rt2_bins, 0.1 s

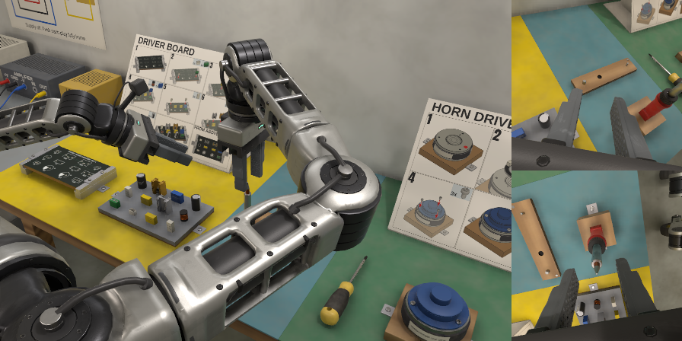R 495 -74 233, 1 0 -100, -100 -5 -1, 40. L 506 93 215, 67 -49 -56, -59 -81 0, 31. Base. Camera -53 -470 691, 69 48 -55, 57 -82 1

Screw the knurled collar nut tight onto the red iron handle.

0 127 115 134 128 128 128 162 128 128 128 128 128 128 183 128 128 128
